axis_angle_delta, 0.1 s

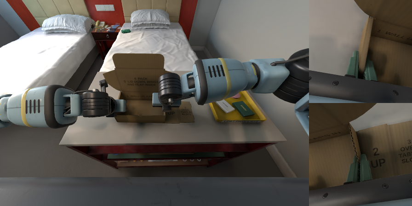R 509 -48 852, 35 -1 -94, -2 -100 0, 2. L 511 172 854, 58 -1 -82, -1 -100 0, 10. Base. Head 0 52. Camera 200 0 1272, 62 0 -78, 0 -100 0

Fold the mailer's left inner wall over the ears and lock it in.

right position: 0.0 -0.1 -0.2; rotation: -0.60 0.75 -0.27 0.2; gripper: 0.0
left position: 0.1 0.0 -1.1; rotation: 0.46 0.82 0.35 0.6; gripper: 0.8
base: 0.0 0.0 0.0
head: 0.1 0.0
